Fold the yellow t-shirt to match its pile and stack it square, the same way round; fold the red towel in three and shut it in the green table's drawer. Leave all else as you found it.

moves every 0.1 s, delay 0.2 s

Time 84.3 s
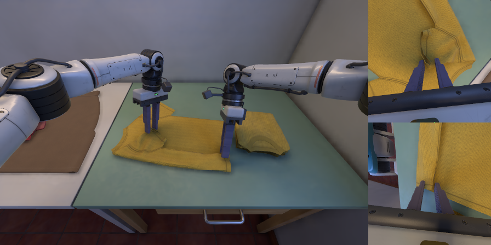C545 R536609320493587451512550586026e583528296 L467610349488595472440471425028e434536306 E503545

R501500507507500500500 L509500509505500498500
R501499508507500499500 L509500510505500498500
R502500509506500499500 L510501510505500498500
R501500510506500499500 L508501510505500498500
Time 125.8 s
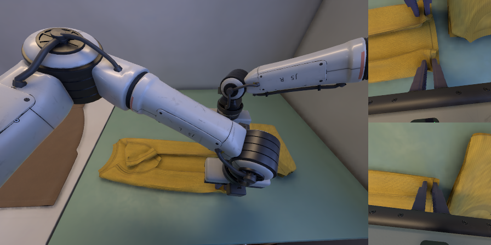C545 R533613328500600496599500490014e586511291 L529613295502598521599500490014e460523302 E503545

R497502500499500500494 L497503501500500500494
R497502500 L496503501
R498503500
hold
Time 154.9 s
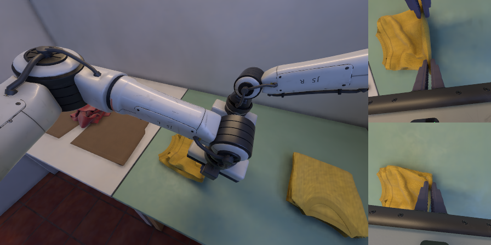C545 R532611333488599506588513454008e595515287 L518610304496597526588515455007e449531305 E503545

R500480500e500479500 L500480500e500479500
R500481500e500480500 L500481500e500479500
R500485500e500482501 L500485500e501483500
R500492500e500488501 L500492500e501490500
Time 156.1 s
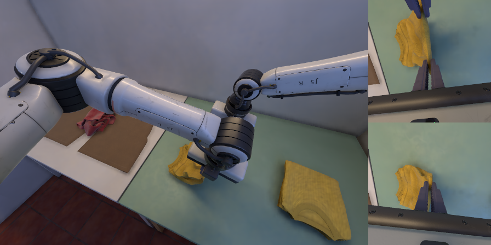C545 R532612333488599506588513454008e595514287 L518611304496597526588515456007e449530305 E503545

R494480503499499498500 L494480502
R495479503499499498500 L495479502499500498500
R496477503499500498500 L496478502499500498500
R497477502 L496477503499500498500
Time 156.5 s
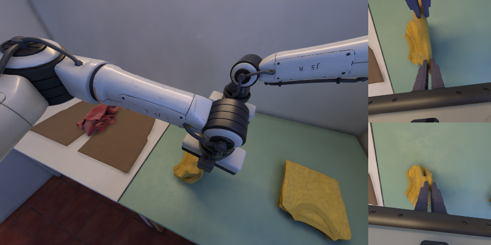C545 R530603334490599505589511455008e593511287 L515603305499597525589512455007e444526305 E503545

R498477502499500498500 L497477502499500498500
R499476501499501498500 L498477501499501498500
R500476500499502498500 L499477501499502498500
R503475499499504498500 L500475501499504497500
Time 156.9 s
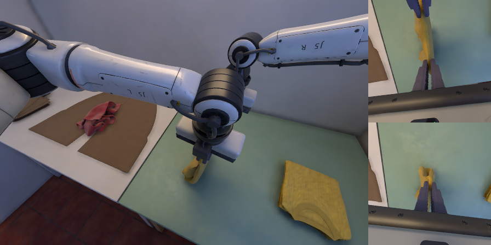C545 R529591335493600504588508454008e590506287 L514591306503597523589508455007e438521304 E503545

R506474498498506498500 L501474501499506497500
R509474497498507497500e498485493 L501475501499508497500
R511477496498508497500e499485492 L502476501499508497500
R511482496499509498500 L503481501499508498500
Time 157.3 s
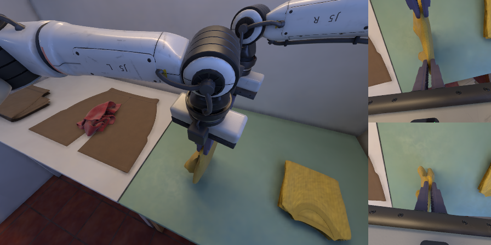C545 R531580334497600502585504447008e589500284 L514580307510597521585503447007e433517303 E503545

R512487496499509498500 L503487501500509498500
R512492495499510499500 L503492501500510498500
R512495494499511499500 L503495501500511499500
R512495494500512499500 L504496502500512500500
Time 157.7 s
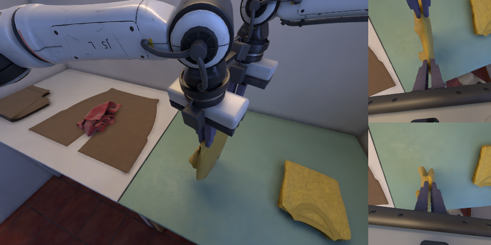C545 R535574333499600501578501437008e590497282 L515574307515597519578500437007e431516303 E503545

R512496494500512500500 L505496502500512500500
R512496494500512500500 L505496501500512500500
R512496493500512500500 L505496501500512500500
R512497492500512500500 L505497502500512499500
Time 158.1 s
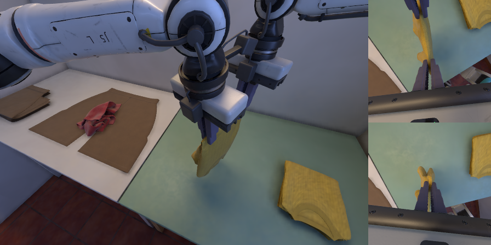C545 R541572329500600501563501422008e595494277 L517572308519597516563500423007e430518303 E503545

R512497492499512500500 L506497502500512499500
R511498491499511500500 L506497502500511500500
R511498491500510500500 L506498502500511500500
R512498491500510500500 L506498502501511500500
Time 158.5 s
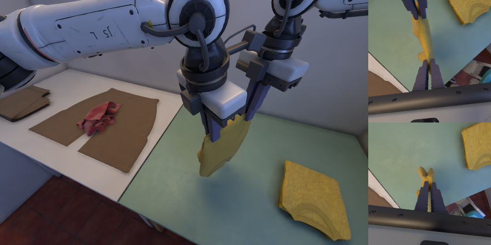C545 R546571326499600500550501413008e599493274 L520571309522597512550500413007e431519303 E503545

R512498492499510499500 L506498502501510500500
R511499491499510499500 L506499502500509499500
R510499492500510500500 L506499502500509499500
R510499492500509500500 L506499503500509500500
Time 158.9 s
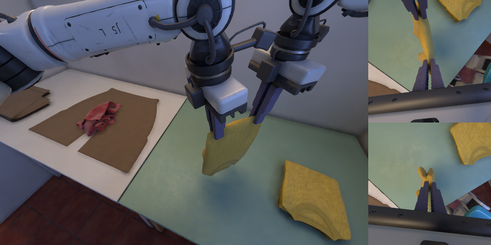C545 R552570322500600500534500406007e604492268 L522570310524597509534500406007e433520304 E503545

R510499492500508500500 L506499502500509500500
R509500492500507500500e511505493 L506500502500508500500
R509500493499507500500e512507494 L505500502500507500500
R509500493499507500500e509504494 L505499502500506500500
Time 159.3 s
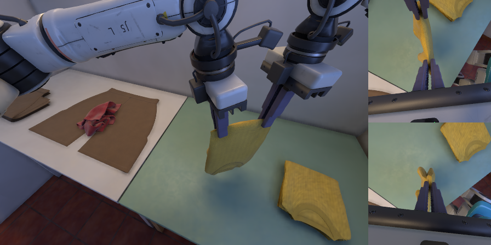C545 R556570318500600501522501402007e608493264 L525570311525597505521500402007e435521304 E503545

R507499494500506500500 L504499501500506500500
R504500496 L502500501
hold
hold
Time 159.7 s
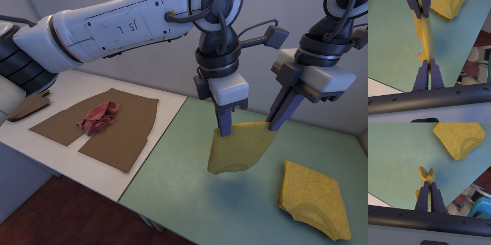C545 R559570316499600500514500401007e611494262 L527569312526597503514500401007e437522305 E503545

hold
hold
hold
hold
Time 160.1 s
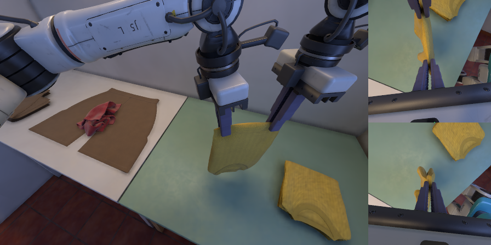C545 R559570316499600500514500401007e611494262 L527570312526597503514500401007e437522305 E503545

hold
hold
hold
hold
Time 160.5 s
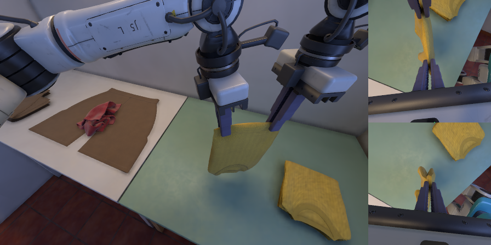C545 R559570316499600500514500401007e611494262 L527570312526597503514500401007e437522305 E503545

hold
hold
hold
hold
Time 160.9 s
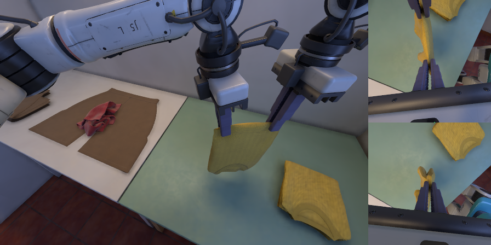C545 R559570316499600500514500401007e611494262 L527570312526597503514500401007e437522305 E503545

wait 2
B500500496
B500500486
B500500472
R502500500500501500500 L501500499 B500500460
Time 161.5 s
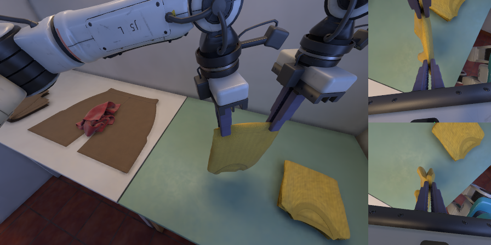C545 R559570316499600500514500401007e611494262 L527570312526597503514500401007e436522304 E503545

L501500499500501500500 B500500450
B500500441
B500500434
R501500499 L501500499 B500500429
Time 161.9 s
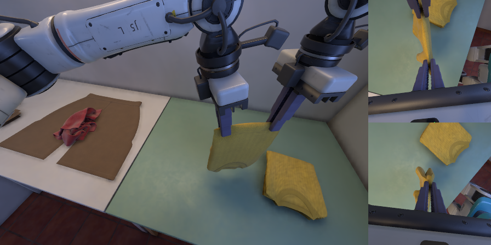C545 R559570316499600500513500401007e612494262 L527570311526597503513500401007e437522305 E503545

B500500427
B500500427
B500500429
B500500434
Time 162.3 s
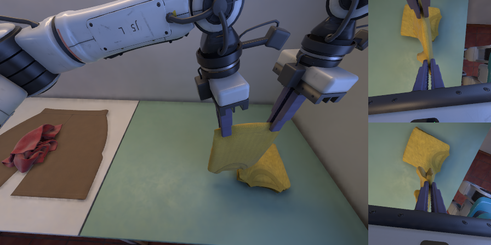C545 R559570316499600500513500401007e610494265 L527570311526597503513500401007e434522303 E503545

R500499500500500499500 B500500442
B500500451
L499499501 B500500461
R499500500 B500500473
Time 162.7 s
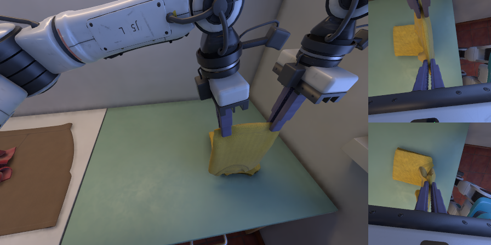C545 R559570316500600500513500401007e610494264 L527570311526597503513500401007e435522303 E503545

L499500500 B500500486
R498500501 L498500500
hold
hold
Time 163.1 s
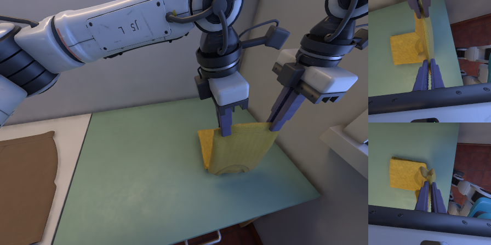C545 R559570316500600500513500401007e611494262 L527570312526597503513500401007e437522305 E503545

L500500500500500500500
hold
hold
hold
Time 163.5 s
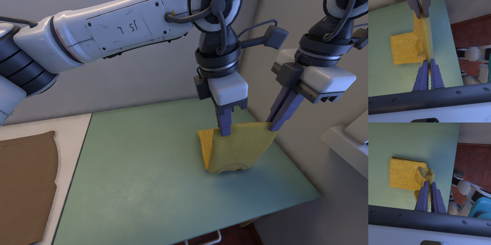C545 R559570316500600500513500401007e611494262 L527570312526597503514500401007e436522305 E503545

hold
hold
hold
hold
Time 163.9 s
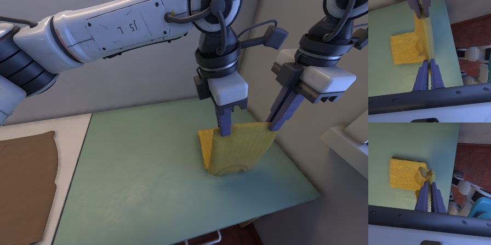C545 R559570316500600500513500401007e611494262 L527570312526597503514500401007e436522305 E503545

hold
hold
hold
hold
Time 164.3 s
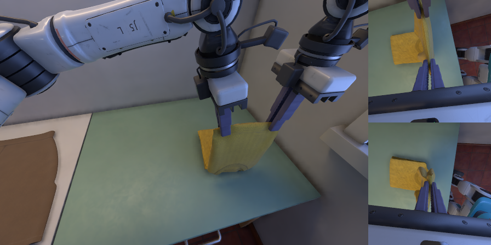C545 R559570316500600500513500401007e611494262 L527570312526597503514500401007e437522305 E503545

hold
hold
hold
hold
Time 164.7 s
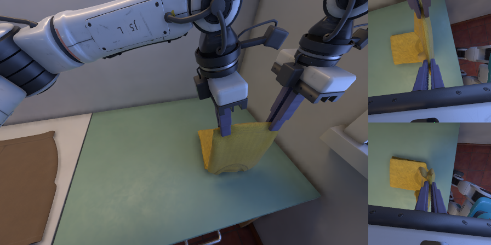C545 R559570316500600500513500401007e611494262 L527570312526597503514500401007e437522305 E503545

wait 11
R500501500 L500501500
R501504500 L501504500
R502508499 L502508500
R503510499 L503510500500501500500
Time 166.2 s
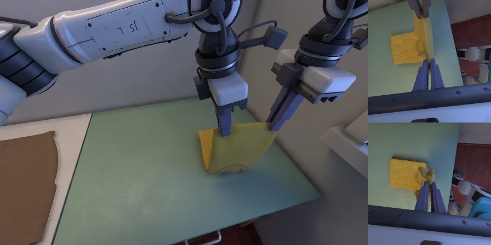C545 R559570316500600500513500401007e611494262 L527570312526597503514500401007e437522305 E503545

R504510500500501500500e505509502 L503510501
R503510500e506511503 L503510501
R503511500e505510503 L503511501
R503511501e504508502 L503511500500501500500
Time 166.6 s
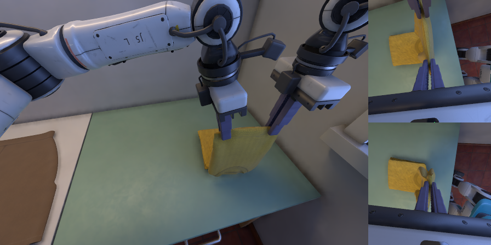C545 R560574316500600500513500401007e613496263 L528574312526597503513500401007e437524305 E503545

R503511501500501500500 L503511500
R503511500 L502511501
R502511500 L502511501500501500500
R502510502 L502510502
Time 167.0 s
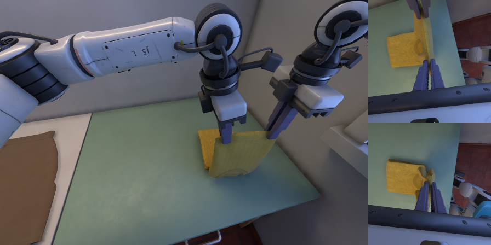C545 R562580316500600500512500401007e615500264 L530580312526597503512500401007e438527305 E503545

R502509505499501500500 L502510505499500500500
R500509510498501500500 L500509510498500499500
R498509514 L498509514
R497508518498500499500 L497508518499500499500
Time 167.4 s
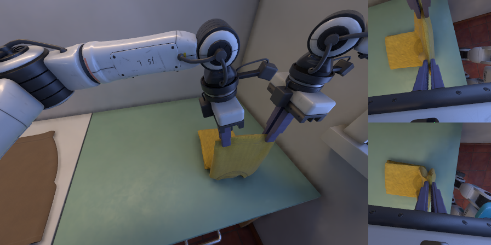C545 R562584318500600499511499401007e614501265 L530584314526597502512499401007e439529306 E503545

R497508520 L497508520498500499500
R497509521499500500500 L496509522498500499500
R497510521499500500500 L497510521499500499500
R498511520499500500500 L497511519499500499500
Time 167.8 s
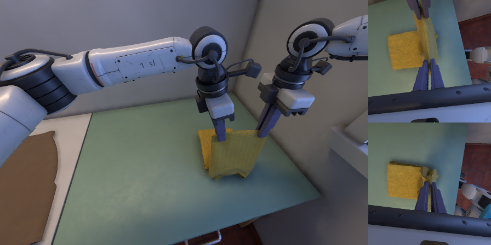C545 R561588326501600496511496401007e609503272 L529588322527596499512496401007e438532306 E503545

R498511519 L497511519
R498512518500500500500 L498512519
R498513518 L498514518
R498514518 L498514518500500499500
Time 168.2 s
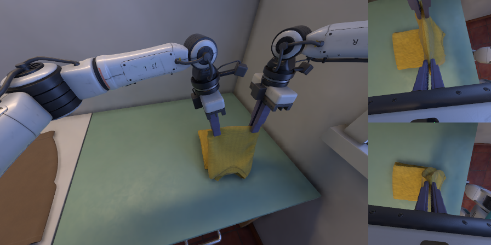C545 R560593335500600494511494401007e603508280 L528593332528596498512494401007e439536306 E503545

R498515518500500500500 L498514518
R498515518 L498514517
R498514517 L498514517500501499500
R498514517 L498515516
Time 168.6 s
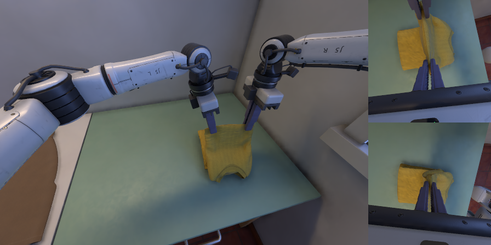C545 R559600343500600493512493401007e597513286 L527600340529596497512494401007e441540306 E503545

R498515517 L498515515
R499516516 L498515516
R499516515 L498516515
R498516514 L498516514501500499500
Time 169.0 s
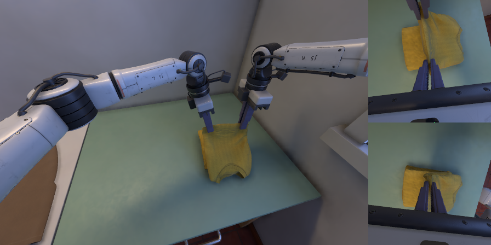C545 R558607351500600493512493401007e591519291 L526607347530595497511493401007e445543306 E503545

R498515513 L498515514
R499514513 L499514513
R500513512502501499500 L499513511501500500500
R499512510 L498512510502499500500
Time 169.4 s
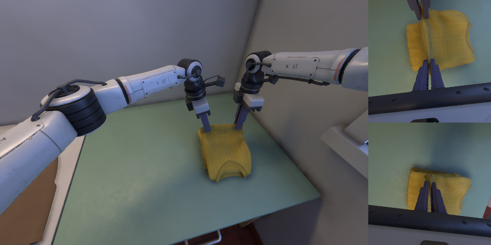C545 R558613357500600493512494401007e585526294 L526613353531595497511494401007e449547305 E503545

R499511508502500500500 L498511508
R499511508 L499510508501500500500
R500509508 L499510508
R499509507501500500500 L499509507501500500500
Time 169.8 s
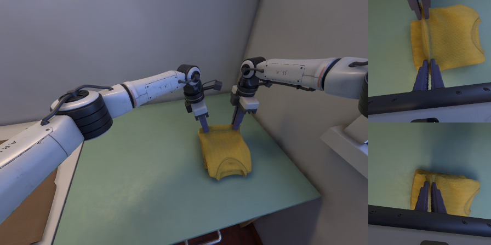C545 R557618360501600496511496401007e583529296 L525618357531595499512495401007e450548304 E503545

R499508506502500500500 L499508506502500500500
R500508505 L499507505
R500507505 L500507504
R499506504501500500500 L500506504501500500500
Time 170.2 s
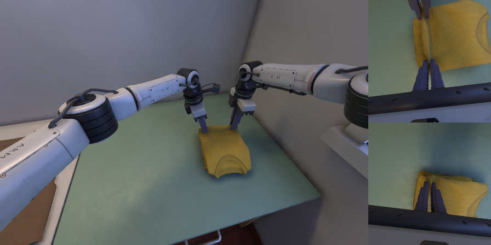C545 R557622363500600497511497401007e580533297 L525622360531595501512497401007e454550304 E503545

R500506503 L500505504
hold
R500502502
hold
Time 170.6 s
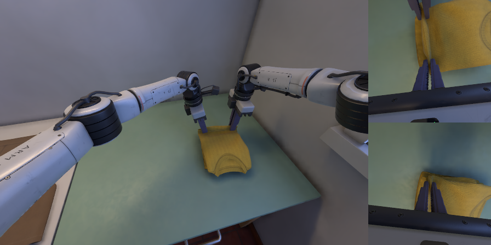C545 R557624365500600498512498401007e578535297 L525624361531595502512498401007e455551303 E503545

hold
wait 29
R500501503501500500500 L499502503501500501500
R500501505502500500500 L499502506502501501500
R500501506502500500500 L499501506502501500500
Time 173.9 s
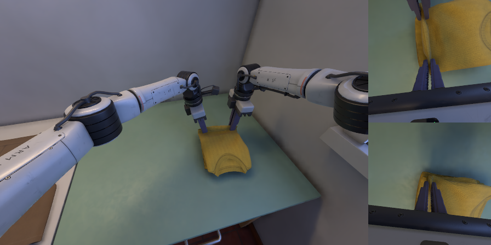C545 R557624365500600498512498401008e578535298 L524624362531595502512498401007e456551303 E503545

R500501505502500500500 L500501505502500500500
R499501504502500500500 L499501505502500501500
R500501504502500500504 L499501504502500501505
R500501503 L500500503
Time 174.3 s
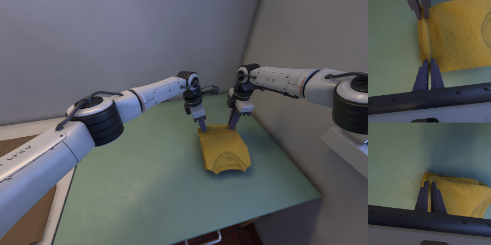C545 R556624367500600501512501401008e577536298 L524625363531595504511501401007e456551303 E503545

R500500502501500501516 L499500502501500500517
R500499502502501501500 L500499502502500500500
R500499503502501500516 L500499502502500500506
R500498503502500500500 L500497503502500500500
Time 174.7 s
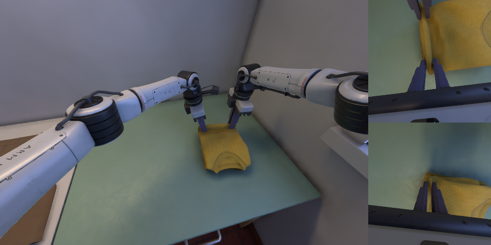C545 R556624368499600503511503401024e579535297 L524624365530595507511503401024e455551303 E503545

R499498505503500500500 L500497505503500500500
R499498508503500501500 L500498507503500501500
R499499509503500501500 L499499509503500501500
R498500510504500500500 L499500510504500500500
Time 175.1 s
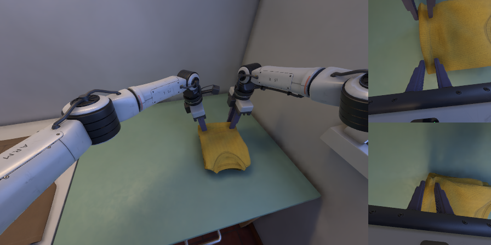C545 R556623370499600507511507401026e579534297 L524623366530595510511507401025e455550303 E503545

R498500510504500500503 L499500510504500500503
R499500510504500500500 L498500510503500500500
R499500510504500501500 L499500510504500500500
R499500508504500501500 L500500508504500501500
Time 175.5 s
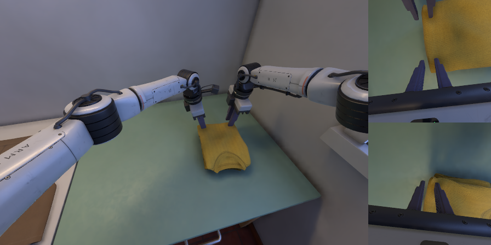C545 R556623374499599512511512401026e578535297 L523623371529595515511512401025e456550303 E503545

R499499506504500500500 L500500506503500501500
R500497504503500500500 L500497504503500500500
R500494502 L499494502502500500500
R500490501501500500500 L499490501502500500500
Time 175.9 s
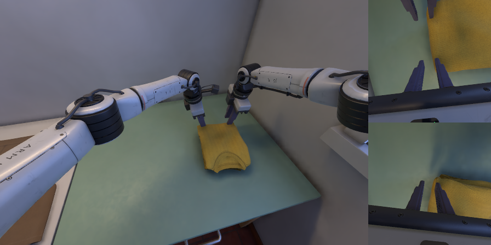C545 R555623377498598518511518402029e579535297 L523623374528594520511517402028e457550303 E503545

R500487501502500500500 L500487500
R500484501e504486497 L500484501501500500500
R500483499501500501504e504486499 L501483500501500500504
R501483498500500500500 L500484498
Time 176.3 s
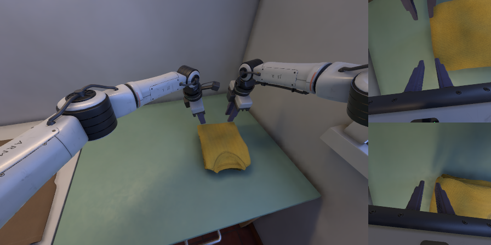C545 R555618378498598520511520403029e581532297 L523618374528593522511520403028e453548304 E503545

R502484495498500500506 L499484496499500500506
R502483492 L499483491497500500500
R503482488498500500503 L499481487497500500503
R505481485497500499500 L499481484498500500500
